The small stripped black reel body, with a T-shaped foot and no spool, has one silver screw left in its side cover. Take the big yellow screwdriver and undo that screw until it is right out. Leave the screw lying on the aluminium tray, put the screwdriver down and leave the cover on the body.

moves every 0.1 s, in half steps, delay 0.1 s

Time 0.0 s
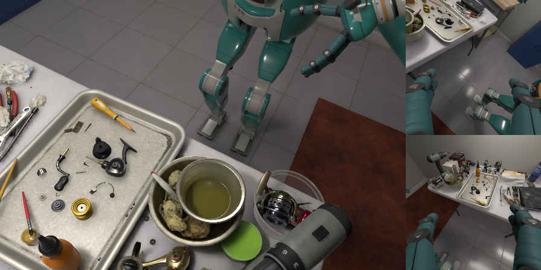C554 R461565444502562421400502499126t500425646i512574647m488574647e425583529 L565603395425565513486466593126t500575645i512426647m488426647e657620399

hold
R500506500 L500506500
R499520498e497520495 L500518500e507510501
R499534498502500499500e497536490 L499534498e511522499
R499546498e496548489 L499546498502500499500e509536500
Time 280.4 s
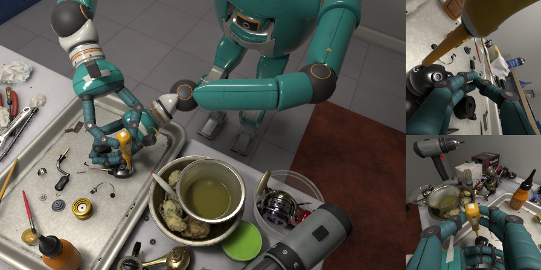C554 R472618333547551428414507449016t500482645i512515646m488516646e445600450 L455649340421536450446420527000t500507645i512499645m488498646e575620378

R504508498500474500500
R503508501500490500500
hold
hold
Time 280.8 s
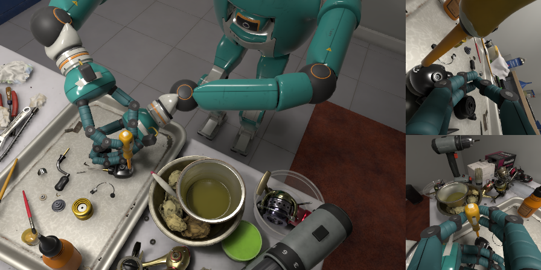C554 R473618333558550435423507437016t500482645i512515646m488516646e452603443 L455649340421536450446420526000t500507645i512499645m488498646e575620378

R501500497
R501496497502502499500
R501494497500516500500
R497494499500530500500t500520491i500482492m500486494
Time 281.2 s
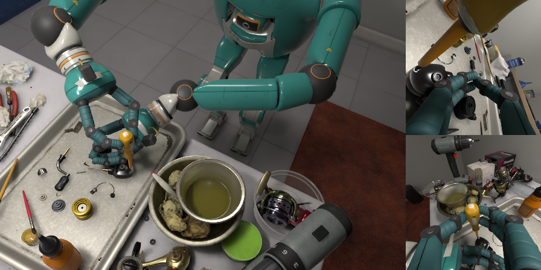C554 R473618333556550434422508438016t500482645i512515646m488516646e452602443 L455649340421536450446420526000t500507645i512499645m488498646e575620378

R499498503500536500500t500515494i500486494m500489496
R501500502500538500500
R501502502500538500500
R500500500500538500500
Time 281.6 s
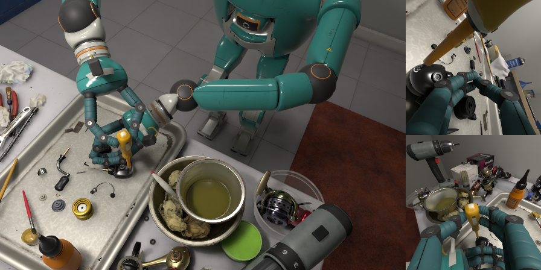C554 R472617333536551422408507462017t500482645i512515646m488516646e444598451 L455649340421536450446420526000t500507645i512499645m488498646e575620378

R502500499502538499500
R503502501501536497500t500517493i500485494
R501502502499536498500t500520492i500483493m500486495e522440502
R500502500500538500500t500516493i500486494m500489496
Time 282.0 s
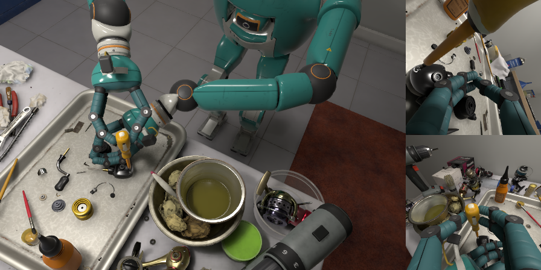C554 R472617333513550415401507489017t500482645i512515646m488516646e444586454 L455649340421536450446420527000t500507645i512499645m488498646e575620378

R502500499502538499500t500518492i500484493m500487495
R501502497502540499500t500517493i500485494m500488496
R501498497500540500500t500516493i500486494m500489496
R502498499498538501500t500517493i500485494m500488496
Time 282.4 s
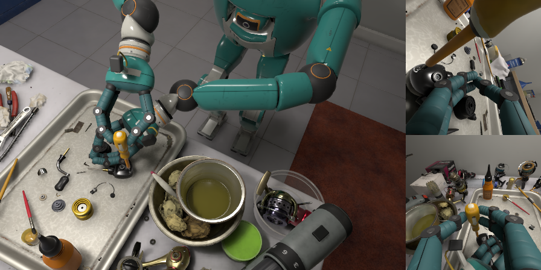C554 R472617333489551415402507517017t500482645i512515646m488516646e450579452 L455649340421536450446420526000t500507645i512499645m488498646e575620378

R502500499500538500500
R504502498500538500500t500516493i500486494m500489496
R504500498500538500500t500517493i500485494m500488496
R503500496500538500500t500516493i500486494m500489496
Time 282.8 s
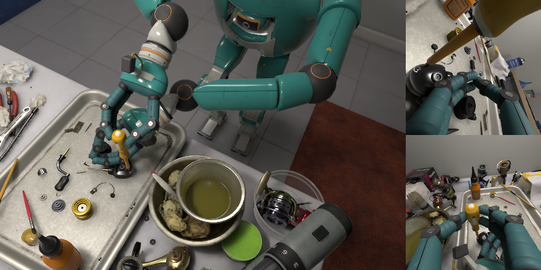C554 R472617333465550421411507544017t500482645i512515646m488516646e458578446 L455649340421536450446420526000t500507645i512499645m488498646e575620378

R503502496500538500500
R504502498500538500500
R504502498500538500500
R503502496501538502500
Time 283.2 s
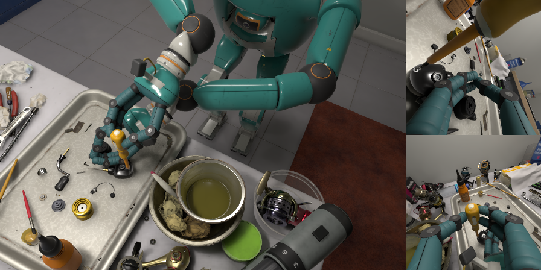C554 R472617333444550434427508568017t500482645i512515646m488516646e469579438 L455649340421536450446420526000t500507645i512499645m488498646e575620378

R503502496501536502500
R504500495500534500500
R503502496500528500500
R502504499500520500500
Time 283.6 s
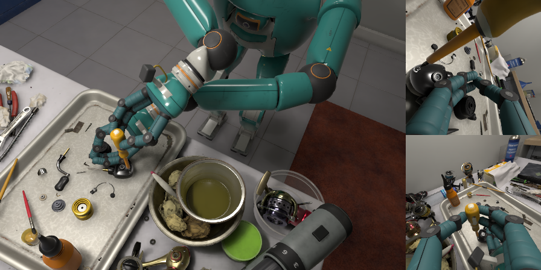C554 R473617333429551451448508585017t500482645i512515646m488516646e485583431 L455649340421536450446420526000t500507645i512499645m488498646e575620378

R500504500
hold
hold
hold
Li500497501
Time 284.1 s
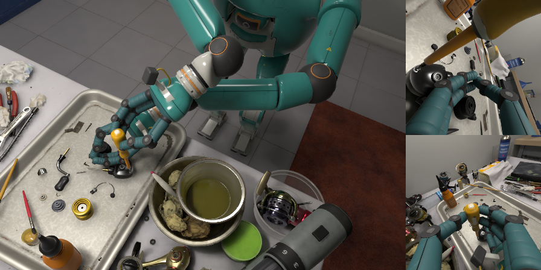C554 R473617333426551456453508588017t500482645i512515646m488516646e491586429 L455649340421536450446420526000t500507645i512499645m488498646e575620378

R499502498
R497504499 Lt500499499
R497506499502500499500
R497508499
hold
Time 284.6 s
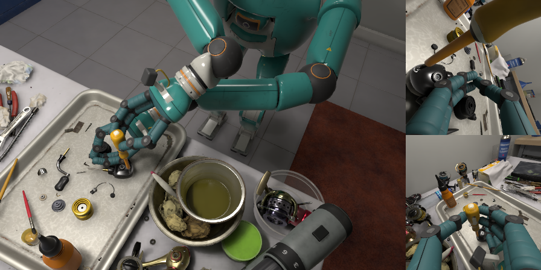C554 R472618333426551456453507588017t500482645i512515646m488516646e491587429 L455649340421536450446420526000t500508644i512499645m488498646e575620378

R500508500
Rt500518492i500484493m500487495
Rt500520491i500482492m500485494
Rt500523489i500480491m500483493 Li500498501
hold
Lt500498500
R501504497 Li500498500
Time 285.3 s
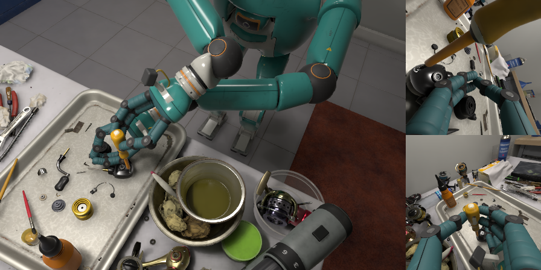C554 R473618333426551456453508588016t500482645i512515646m488516646e491587429 L455649340421536450446420526000t500508644i512499646m488498646e575620378

R501500497
R502498499
hold
R499502498
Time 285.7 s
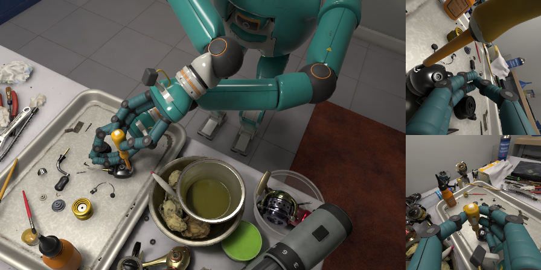C554 R473618333426551456453507588016t500482645i512515646m488516646e491587429 L455649340421536450446420526000t500508645i512499645m488498646e575620378

R499506498
hold
R500506500
R499508498
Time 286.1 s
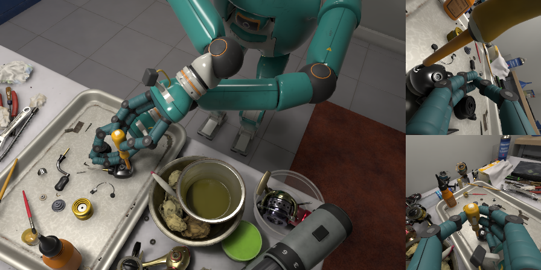C554 R473618333426551456453507588016t500482645i512515646m488516646e491587429 L455649340421536450446420526000t500507645i512499645m488498646e575620378

Li500498500
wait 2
R497508499500484500500
R496508500500468500500
R493508504502462499500e419464535
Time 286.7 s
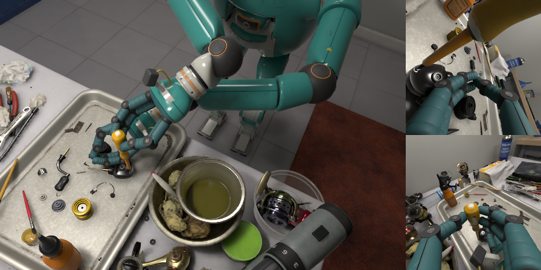C554 R473618333428550453449507586016t500482645i512515646m488516646e488585430 L455649340421536450446420527000t500507645i512499645m488498646e575620378

R496508502502460499500
R496508502501460497500
R494508501501460497500
R496508500502460499500
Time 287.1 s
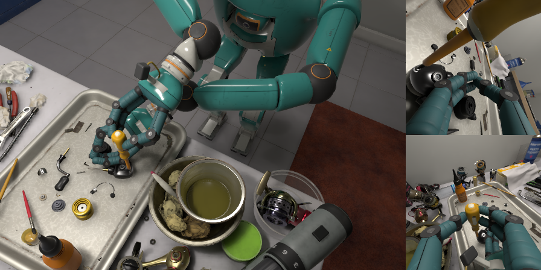C554 R473618333444550434427508568016t500482645i512515646m488516646e471579437 L455649340421536450446420527000t500507645i512499645m488498646e575620378

R496508500502460499500
R496508500502460499500
R496508500502460499500
R496508500502460499500
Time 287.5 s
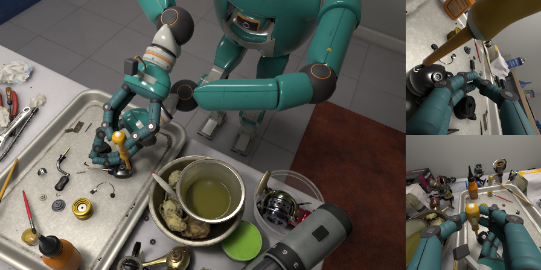C554 R472618333466550420410508543016t500482645i512515646m488516646e459578445 L455649340421536450446420527000t500507645i512499645m488498646e575620378

R495508498502460499500
R495508498502460499500e469504526
R496510500502460499500
R496510500502460499500
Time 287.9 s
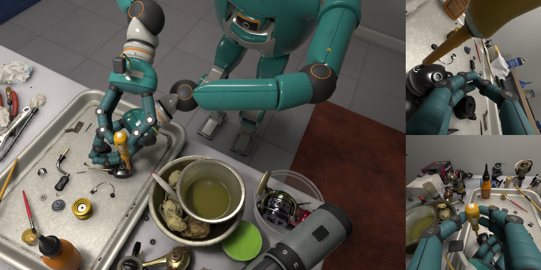C554 R472618333491551414401507515016t500482645i512515646m488516646e450579451 L455649340421536450446420527000t500507645i512499645m488498646e575620378

R495510498502460499500
R496508497500462500500
R496508497500462500500e473568501
R496508497502462499500
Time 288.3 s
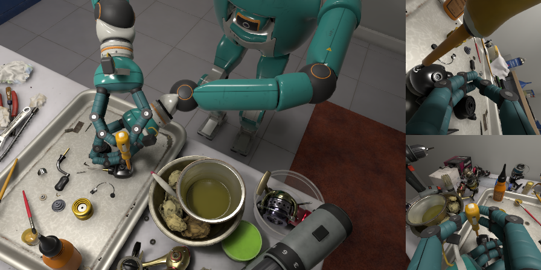C554 R473618333516551415401507486016t500482645i512515645m488516646e445584454 L455649340421536450446420527000t500507645i512499645m488498646e575620378

R494508497502462499500
R498508496500460500500
R498508496500460500500
R498508496500460500500
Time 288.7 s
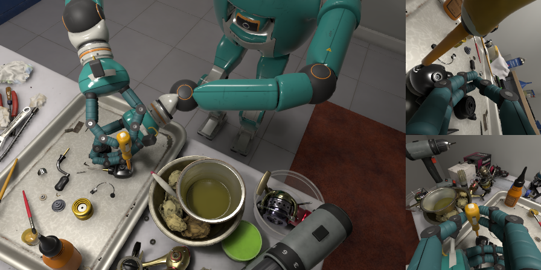C554 R473618333539551423409507459016t500482645i512515645m488516646e444598451 L455649340421536450446420527000t500507645i512499645m488498646e575620378

R501506497502460499500
R502508499502474499500
Lt500498499
R499506498500498500500
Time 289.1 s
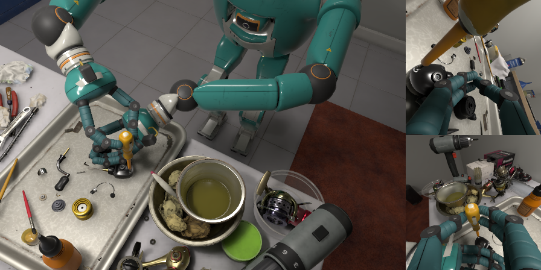C554 R473618333557551436423507437016t500482645i512515645m488516646e452602443 L455649340421536450446420526000t500507645i512499645m488498646e575620378

hold
hold
R497500499
R497496499502504499500
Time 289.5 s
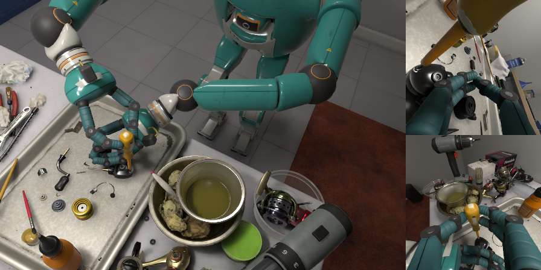C554 R473618333558551436423507436016t500482645i512515645m488516646e453602442 L455649340421536450446420527000t500507645i512499645m488498646e575620378

R499492498502516499500
R497492499500530500500
R498496501500536500500
R501500502500538500500
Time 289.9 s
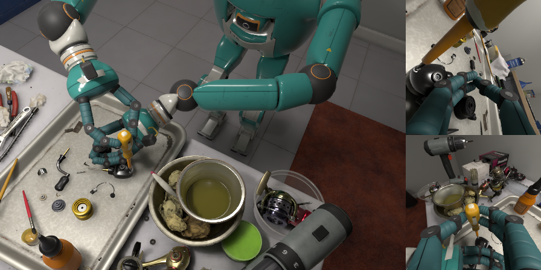C554 R473617332549551430416507446016t500482645i512515645m488516646e448601447 L455649340421536450446420526000t500507645i512499645m488498646e575620378

R501500502500538500500
R501500502500538500500
R500500500500538500500
R502502499502536499500e519434506
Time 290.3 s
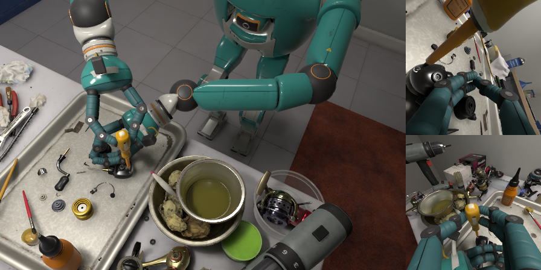C554 R472617333527551419404507472016t500482645i512515645m488516646e443592453 L455649340421536450446420527000t500507645i512499645m488498646e575620378

R500502500502538499500
R500500500500538500500
R502502499499538498500
R502502499499538498500
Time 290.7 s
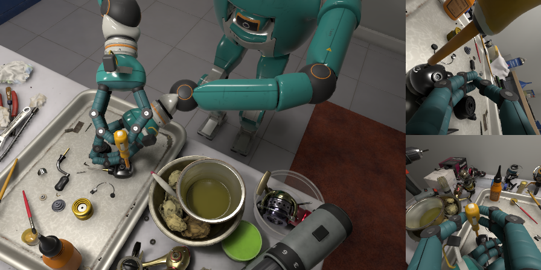C554 R472617333504551414400507499016t500482645i512515645m488516646e448579454 L455649340421536450446420527000t500507645i512499645m488498646e575620378

R502500499500538500500
R502498499500540500500
R504500498500540500500
R503500496500538500500
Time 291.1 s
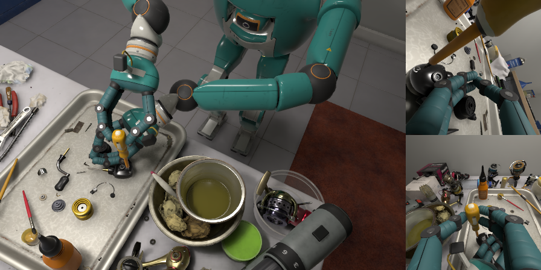C554 R472617333480551416404507528016t500482645i512515645m488516646e454576449 L455649340421536450446420527000t500507645i512499645m488498646e575620378

R503500496500538500500
R504500498500538500500
R504502498500538500500
R504502498501538502500
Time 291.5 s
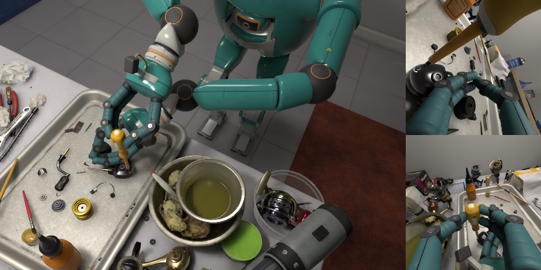C554 R472616333457551426416508554016t500482645i512515645m488516646e464576442 L455649340421536450446420526000t500507645i512499645m488498646e575620378

R504502498501536502500
R503502496500536500500
R503502496500538500500
R504502495500536500500
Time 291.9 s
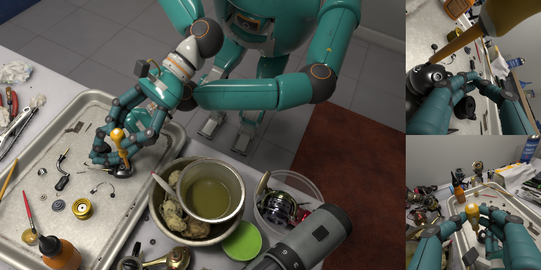C554 R472617333438551441434508575016t500482645i512515645m488516646e477579435 L455649340422536450446420526000t500507645i512499645m488498646e575620378

R504500498500528500500
R502500499500518500500
R502502499500508500500
hold
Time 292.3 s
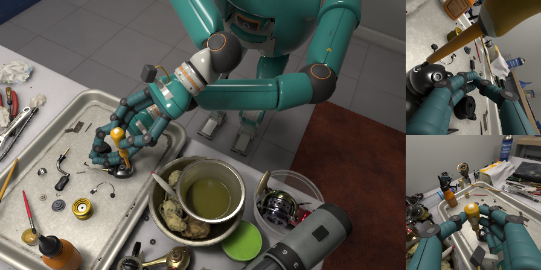C554 R473617333427551455452508587016t500482645i512515645m488516646e491585429 L455649340422536450446420526000t500507645i512499645m488498646e575620378

hold
R499504498
R498506501500502500500
R498508501
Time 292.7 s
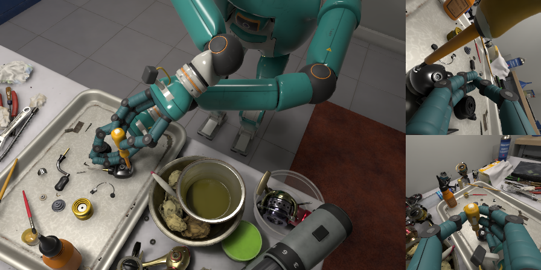C554 R473617333426551456453508588016t500482645i512515645m488516646e492585429 L455649340421536450446420527000t500507645i512499645m488498646e575620378

R500506500
R499506498
R499506498
R499506498
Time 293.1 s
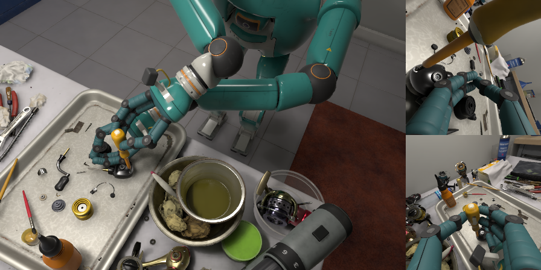C554 R473618333426551457454508588016t500482645i512515646m488516646e492586429 L455649340421536450446420527000t500507645i512499645m488498646e575620378

R502508499
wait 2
R499508498
hold
R499506498
R499502498
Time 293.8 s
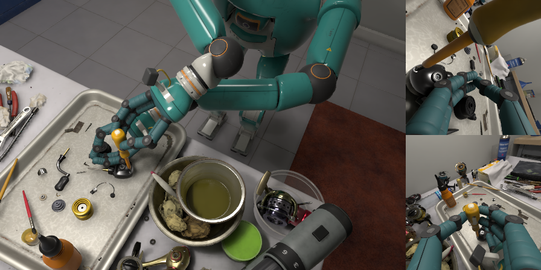C554 R473618333426551457454508588016t500482645i512515645m488516646e492586429 L455649340421536450446420527000t500507645i512499645m488498646e575620378

R498498496
hold
R501498497
R502500499
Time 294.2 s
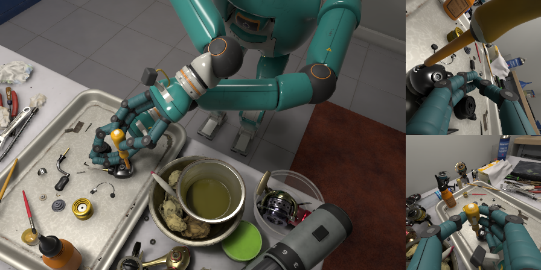C554 R473618333426551457454508588016t500482645i512515645m488516646e492586429 L455649340421536450446420527000t500507645i512499645m488498646e575620378

R500502500 Lt500499499
R497506499
hold
R499506498 Li500498501
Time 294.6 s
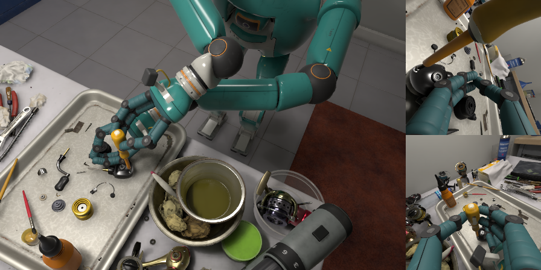C554 R473618333426551457454508588016t500482645i512515645m488516646e492586429 L455649340421536450446420527000t500508644i512499645m488498646e575620378

R500508500
hold
hold
hold
R496508497500484500500
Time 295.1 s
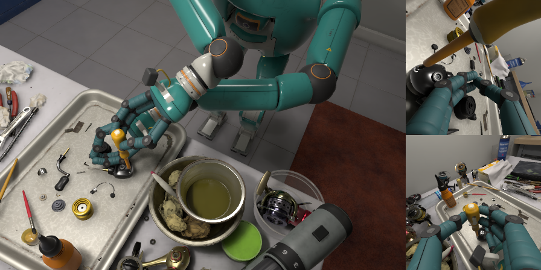C554 R473618333426551456454508588016t500482645i512515645m488516646e492586429 L455649340421536450446420526000t500508644i512499645m488498646e575620378

R496508500500466500500
R492508502502460499500
R496508500501460497500
R496508502502460499500e432476538
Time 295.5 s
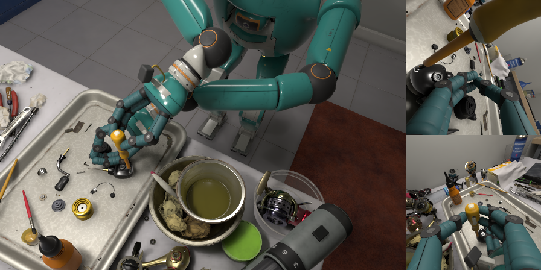C554 R472618333435550443437508577016t500482645i512515646m488516646e479580433 L455649340421536450446420526000t500508644i512499645m488498646e575620378

R495508503502460499500e436482537
R494508501502462499500e443490534 Lt500498499
R495508498502462499500
R496508500502460499500
